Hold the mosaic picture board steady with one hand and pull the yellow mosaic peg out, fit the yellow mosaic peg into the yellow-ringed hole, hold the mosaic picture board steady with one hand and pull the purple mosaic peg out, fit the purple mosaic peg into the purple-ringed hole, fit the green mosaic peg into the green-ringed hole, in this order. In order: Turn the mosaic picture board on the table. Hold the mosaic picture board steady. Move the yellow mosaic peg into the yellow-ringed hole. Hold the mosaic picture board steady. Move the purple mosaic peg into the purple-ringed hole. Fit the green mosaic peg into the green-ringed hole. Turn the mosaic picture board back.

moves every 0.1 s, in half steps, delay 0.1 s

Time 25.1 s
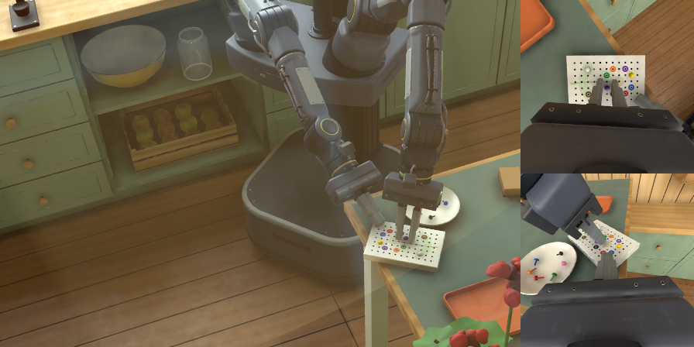C543 R529805530545541421413500450000e480753647 L539806519482590459409500541016e560711609

hold
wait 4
L500496500
L500490500
L500484500
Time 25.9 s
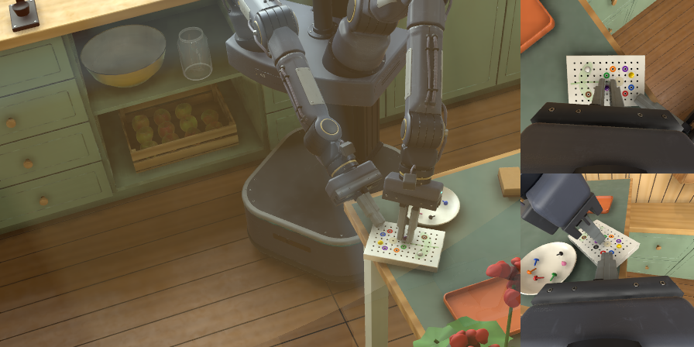C543 R529805530545541421413500450000e480753647 L539806519482590460409500542009e560711609

L498476499
L491472496
L480474491
L461486485
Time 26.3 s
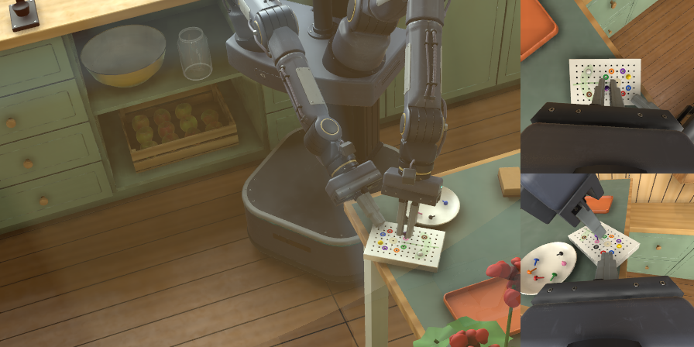C543 R529805530545541421413500450000e480753647 L539802519482590460409500541009e560710610

L448494480
L454500480
L471502487
L487502494
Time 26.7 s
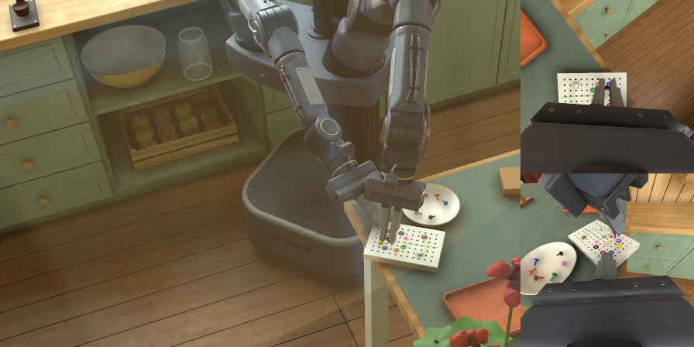C543 R529805530545541421413500450000e480753647 L529800514482590460409500541009e554712607

L494502498
L497502501
hold
hold
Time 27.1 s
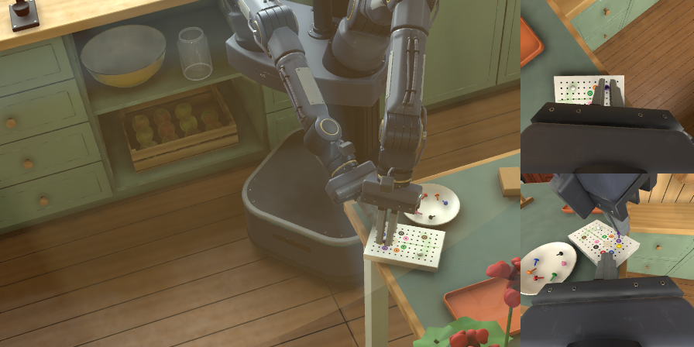C543 R529805530545541421413500450000e480753647 L528801514482590460409500542009e553713606

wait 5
L500502500
L500506500
L501508503
L501506503
L499504502
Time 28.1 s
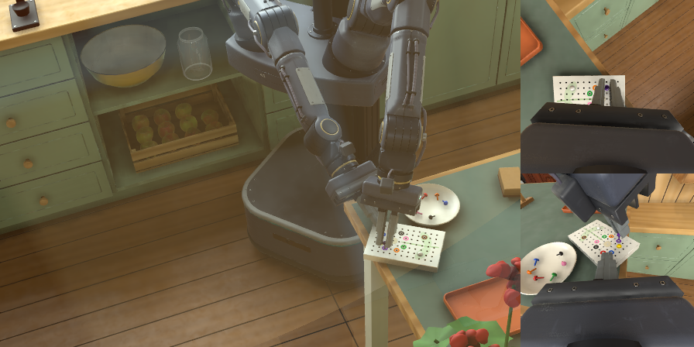C543 R529805530545541421413500450000e480753647 L528802514482590460409500541009e553713605

L500504500
L499506502
L499508502
L499510502
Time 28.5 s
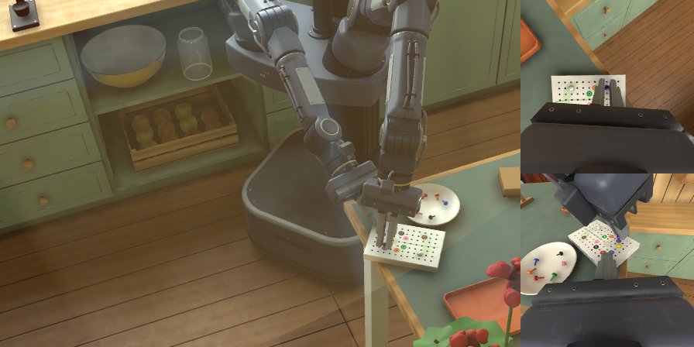C543 R529805530545541421413500450000e480753647 L528803514482590460409500541009e553714605

L499510502
L500510500
L500512500
hold
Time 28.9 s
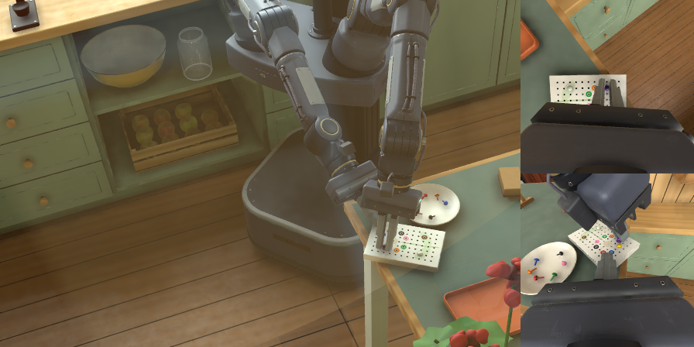C543 R529805530545541421413500450000e480753647 L528805514482590459409500541009e553714605

L500508500
L500504500
L500500500
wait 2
R498532514 L500500500500500500510
R498518514 L500498500500500500506
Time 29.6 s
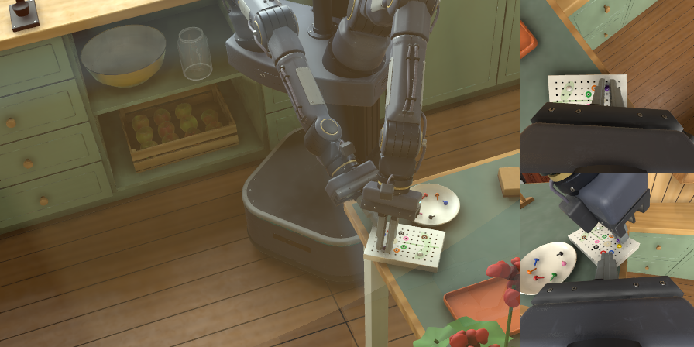C543 R529805530545541421413500450000e480753647 L528806514482590460409500541009e553715604

R498498514 L500492500
R496480514 L501482503501504498500
R489464521507502505500 L503466512500518491500
R475456533509504504500 L509456519501534483500
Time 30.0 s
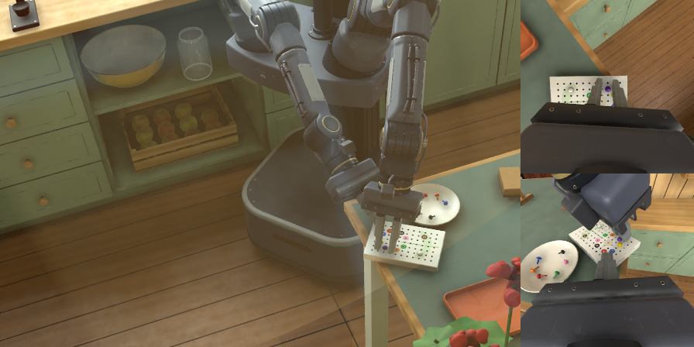C543 R529803531545545423414500450000e481749648 L528805513482590461409500542015e553714605

R456456555513504506500 L517462525501550477500
R438458573515506506500 L520472528503560473500
R432460586517506507500 L521482531503564473500
R428462591518506508500 L522486529505568474500
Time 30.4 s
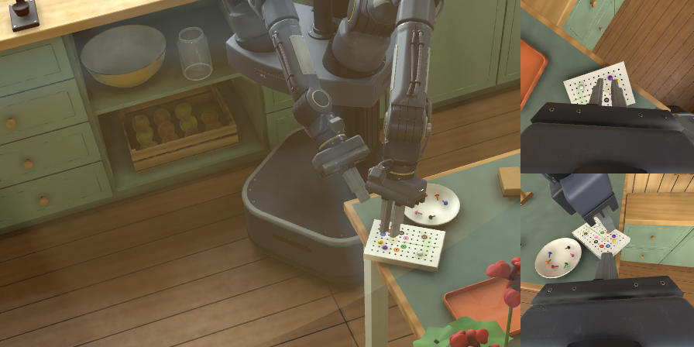C543 R520794542541552425412501453000e478728654 L531797518484593468430512570015e556711608

R426466590518508508500 L522488529506568476500
R423468591520508509500 L522492529505568478500
R425468592520508509500 L520494530504570480500
R425468592519508511500 L520494530506570481500
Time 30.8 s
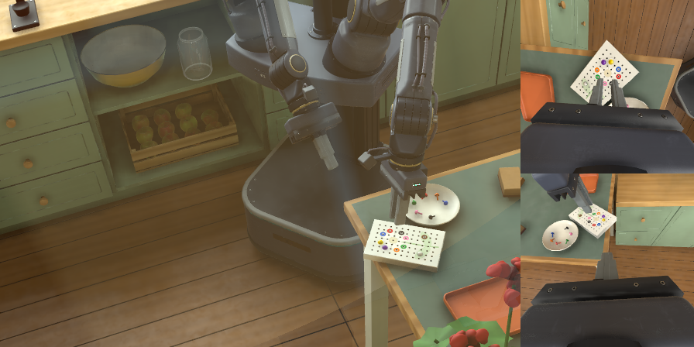C543 R504786560534564431409502457000e475707667 L536795524488597479476518595015e560711609

R426470590518508510500 L518496529507570483500
R428472586518508510500 L517500527508570486500e518514495
R433476580517508507500 L516502529510572487500
R445480568513506506500 L518502529509572489500
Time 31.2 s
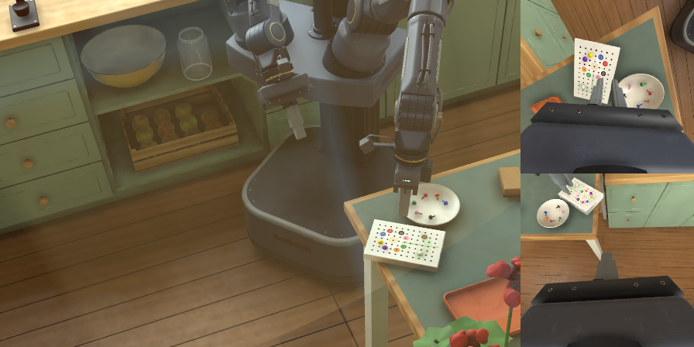C543 R488780579525574438407500463000e475694682 L540794530491599489530513595015e563712609

R460486546510504507500 L516502529509570493500
R473490532 L515506531511572494500
R488494517506502502500 L515508531512572497500
R494498508 L514508532512572497500
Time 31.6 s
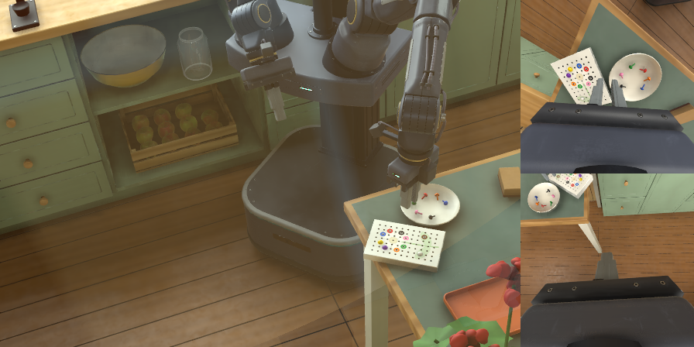C543 R480776590520579443406500466000e475690691 L544795536495600501575503567015e565714608

L514512532513570499500
L514516534513570501500
L513518530512562503500
L510518526511550505500
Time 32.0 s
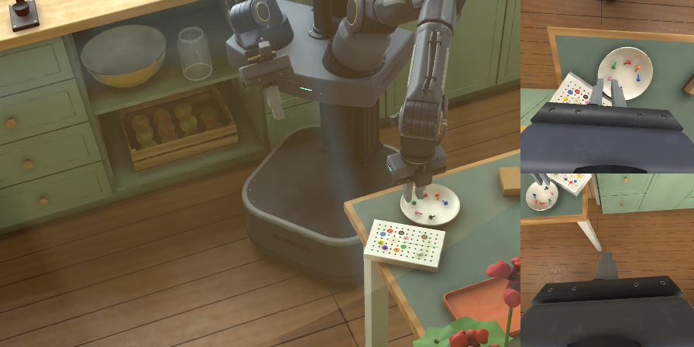C543 R479776590520580444406500467000e476690691 L547798542499599512598498520015e568716608

L506516516507528503500
L500512509
L500506504
R498498504
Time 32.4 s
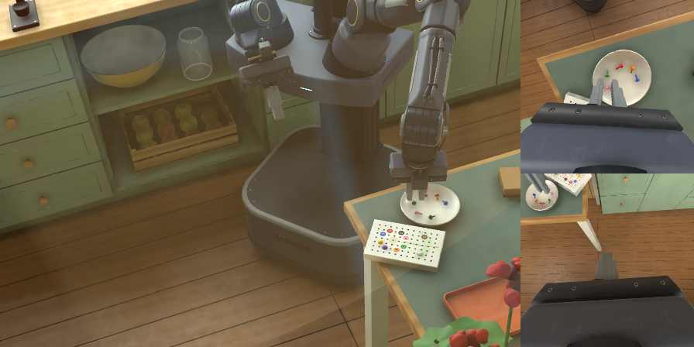C543 R479776590520580444406500467000e476690691 L548802546501598518600500495015e569718607

hold
L499498502
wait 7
L498498504
hold
hold
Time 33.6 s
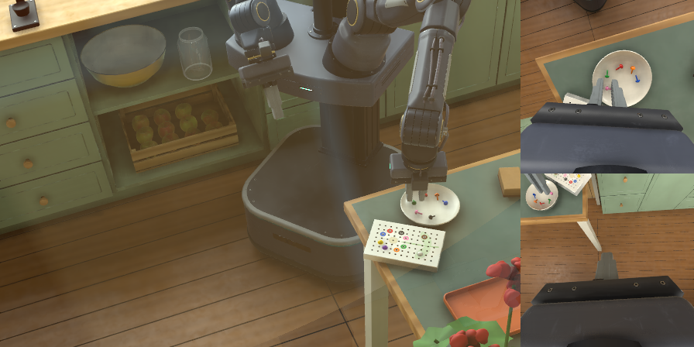C543 R479776591520580444406500467000e476690691 L549802546501598518600500496015e569718607

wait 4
L501502503
L501510503
L498518504498498499500
L498520504
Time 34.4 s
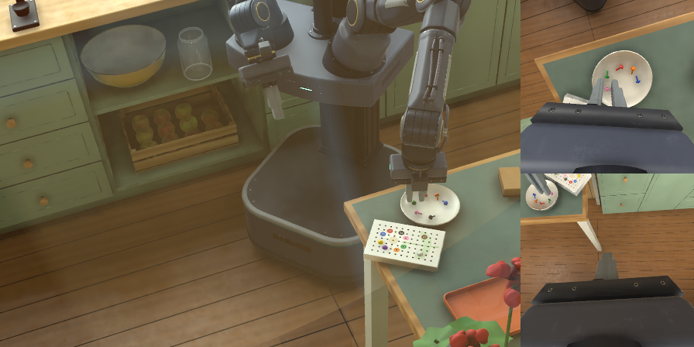C543 R479776591520580444406500467000e476690691 L549803546501598518600500496015e569719607

L499518502
L499516502
L499512502
L501508503
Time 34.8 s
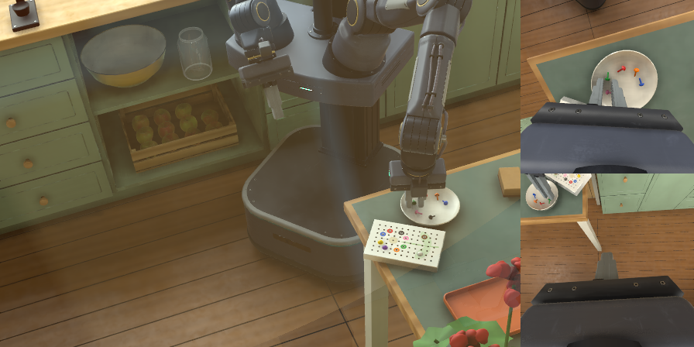C543 R479776590520580444406500467000e476690691 L548808546501599517600500496015e569720606

L501504503
hold
hold
L499500502
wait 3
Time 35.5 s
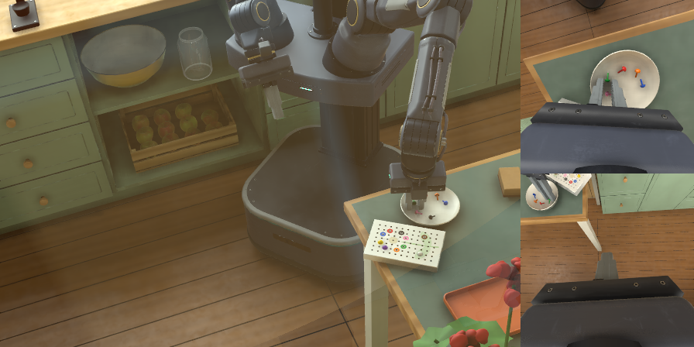C543 R479776591520580444406500467000e476690691 L549809546501599517600500497015e569721605

L498500504500500500486
L498498504
hold
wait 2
L499492502
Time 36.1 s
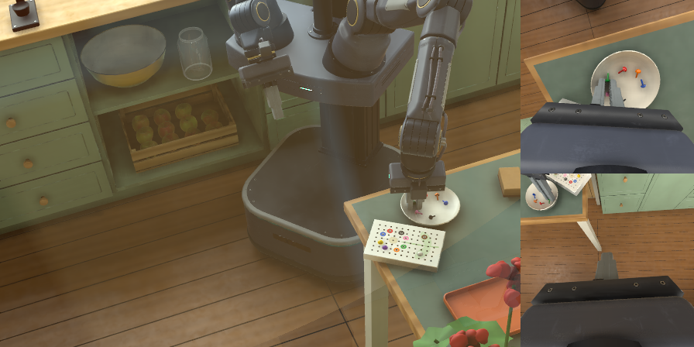C543 R479776590520580444406500467000e476690691 L548809546501599517600500496009e569721605

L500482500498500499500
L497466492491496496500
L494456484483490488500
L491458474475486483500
